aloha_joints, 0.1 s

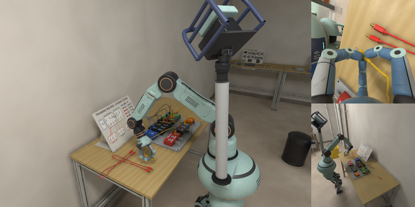R joints -15 42 100 15 64 16, 336 160 872, -57 12 -81, 80 -16 -58, 8, tips 0 -10 130, 13 5 132, -12 5 133. Torso joints 290. Base. Camera -208 976 1661, 49 -78 -39, -85 -53 0
[-0.255, 0.739, 1.750, 0.259, 1.118, 0.273, 0.06, 0.000, -0.010, 0.130, 0.013, 0.005, 0.132, -0.012, 0.005, 0.133, 0.290, 0.000, 0.000, 0.000]

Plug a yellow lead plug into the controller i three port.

[-0.255, 0.714, 1.752, 0.257, 1.144, 0.280, 0.00, 0.000, -0.009, 0.129, 0.005, 0.003, 0.128, -0.005, 0.003, 0.128, 0.290, 0.000, 0.000, 0.000]
